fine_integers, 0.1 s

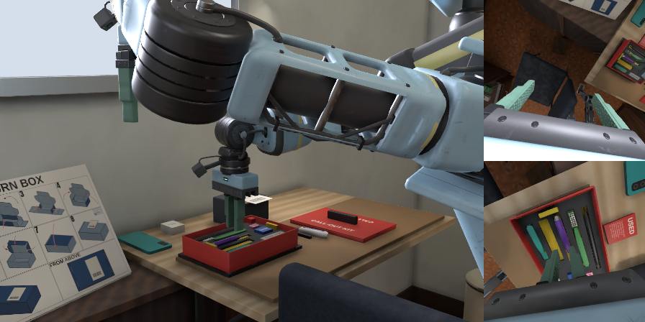R 581 -55 89, 1 0 -100, 94 -35 1, 19. L 490 296 376, 1 0 -100, 0 -100 0, 110. Base. Camera 3 867 438, 51 -84 -19, -86 -52 -1
58088,-5491,8891,25747,17863,85,1909,49022,29641,37554,-31394,-45,-85,11000,0,0,0

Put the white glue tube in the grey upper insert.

56520,-8074,9191,27065,15786,75,1909,49017,29595,37567,-31386,-43,-86,11000,-14,-15,-1
